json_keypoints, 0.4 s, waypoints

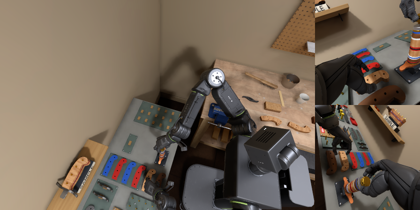R 456 -38 184, -4 -2 -100, 87 49 -5, 26, tips 10 22 104, 22 59 106, 6 62 104, -8 35 48, -18 35 43. L 474 122 84, 0 -40 -92, -99 12 -5, 24, tips 13 -14 104, 13 -64 106, 6 -36 62, -8 -34 55, -18 -33 50. Base. Camera 409 237 1122, 14 -50 -86, -97 -25 -1
{"right": {"points": [460.5, -35.7, 304.0, 435.3, -49.4, 185.2, 475.7, -26.9, 183.1], "thumb": [10.3, 21.5, 104.1], "index": [21.6, 58.7, 105.6], "middle": [5.6, 62.3, 104.0], "ring": [-8.2, 34.6, 47.8], "little": [-18.5, 35.0, 42.6]}, "left": {"points": [474.4, 170.1, 193.6, 452.6, 124.8, 82.5, 495.9, 119.4, 84.7], "thumb": [12.7, -14.1, 104.1], "index": [12.9, -64.5, 105.7], "middle": [5.6, -36.3, 62.0], "ring": [-8.1, -33.8, 55.4], "little": [-18.3, -33.1, 49.8]}, "base": [0.0, 0.0, 0.000]}

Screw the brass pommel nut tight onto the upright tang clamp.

{"right": {"points": [462.0, -36.1, 304.8, 458.7, -58.4, 185.2, 458.8, -18.2, 184.5], "thumb": [13.1, 25.1, 104.1], "index": [19.6, 54.0, 104.6], "middle": [5.6, 60.6, 105.0], "ring": [-8.2, 33.6, 55.8], "little": [-17.4, 33.0, 50.6]}, "left": {"points": [474.5, 171.0, 193.2, 452.6, 125.5, 82.2, 496.0, 120.1, 84.5], "thumb": [12.6, -14.1, 104.1], "index": [12.8, -64.6, 105.7], "middle": [5.6, -36.5, 61.7], "ring": [-8.1, -33.8, 54.7], "little": [-18.2, -33.1, 49.9]}, "base": [0.1, 0.0, 0.000]}
